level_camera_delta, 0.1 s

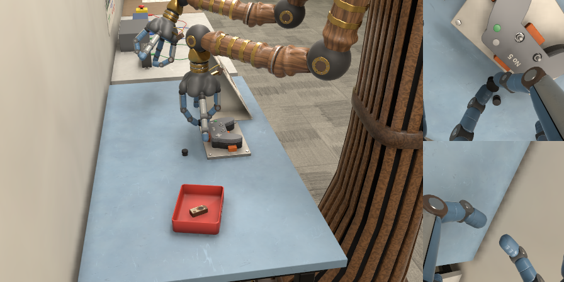R -256 551 1591, -49 82 -31, -87 -45 19, 33, tips 0 -26 163, 143 0 160, 0 26 163, -146 0 158. L -47 656 1292, -1 100 0, 99 1 14, 9, tips 0 14 177, 125 0 173, 0 -15 177, -124 0 172. Base. Camera 740, -1 49 87, 100 2 0

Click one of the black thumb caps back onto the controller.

R500500500500500500499t500500501i504500496m500500499r500500500 L543498518500500499491t500473481i494500503m501540468r505500503 B500500500
